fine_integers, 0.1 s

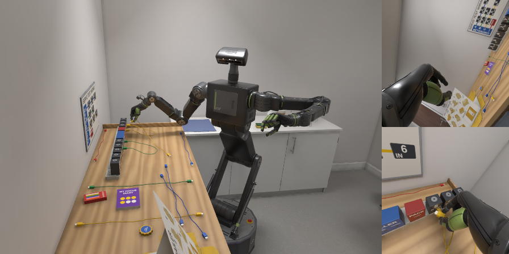R 270 -642 132, 38 -2 -93, -4 -100 0, 2, tips 17 34 124, 16 58 125, 6 45 63, -10 43 56, -22 42 51. L 367 367 329, 83 -18 -53, -28 70 -66, 6, tips 15 -32 124, 15 -63 125, 6 -43 74, -10 -40 66, -22 -39 59. Base. Camera 1538 770 781, -76 -54 -35, -59 81 3
26970,-64176,13214,30743,-620,6017,238,1698,3420,12429,1577,5822,12536,646,4492,6257,-1007,4309,5581,-2175,4160,5102,36719,36717,32869,-7436,20746,-6423,632,1540,-3172,12394,1520,-6283,12537,626,-4325,7395,-987,-4043,6577,-2159,-3898,5915,0,0,0

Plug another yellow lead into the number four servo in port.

26326,-65132,12857,30253,-3000,6313,0,1667,4517,12071,1756,4773,12196,639,4447,6291,-1020,4338,5556,-2122,4120,5117,36704,36702,32888,-7433,20749,-6418,627,1552,-3149,12398,1488,-6260,12531,604,-4404,7378,-994,-4025,6494,-2135,-3901,5927,2,7,5
